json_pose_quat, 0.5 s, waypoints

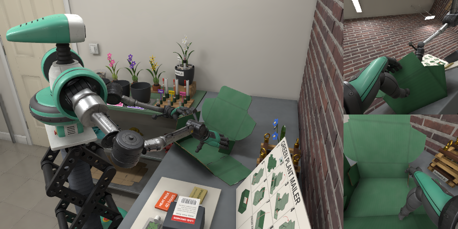R 523 -316 923, 6 50 -87, 96 -26 -8, 96, tips -11 -7 119, 23 129 107, 2 134 106, -13 131 104, -30 124 84. L 528 -112 944, 5 -93 -36, -3 36 -93, 66, tips 15 -7 124, 21 -87 126, 4 -88 125, -13 -88 122, -28 -89 109. Base. Camera -122 -1234 1650, 40 80 -45, 88 -47 -4
{"right": {"position": [0.523, -0.316, 0.923], "rotation": [0.186, -0.772, -0.581, -0.179], "gripper": 0.096, "thumb": [-0.011, -0.007, 0.119], "index": [0.023, 0.129, 0.107], "middle": [0.002, 0.134, 0.106], "ring": [-0.013, 0.131, 0.104], "little": [-0.030, 0.124, 0.084]}, "left": {"position": [0.528, -0.112, 0.944], "rotation": [0.013, -0.026, 0.824, -0.565], "gripper": 0.066, "thumb": [0.015, -0.007, 0.124], "index": [0.021, -0.087, 0.126], "middle": [0.004, -0.088, 0.125], "ring": [-0.013, -0.088, 0.122], "little": [-0.028, -0.089, 0.109]}, "base": [0.000, 0.000, 0.000]}

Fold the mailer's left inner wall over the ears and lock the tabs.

{"right": {"position": [0.504, -0.337, 0.931], "rotation": [0.293, -0.738, -0.602, -0.080], "index": [0.020, 0.131, 0.105], "middle": [0.006, 0.127, 0.110], "ring": [-0.013, 0.130, 0.105], "little": [-0.031, 0.125, 0.083]}, "left": {"position": [0.529, -0.112, 0.945], "rotation": [0.013, -0.025, 0.823, -0.567], "gripper": 0.065, "thumb": [0.015, -0.007, 0.125], "index": [0.021, -0.088, 0.126], "ring": [-0.013, -0.087, 0.122], "little": [-0.028, -0.090, 0.109]}, "base": [0.000, 0.000, 0.001]}
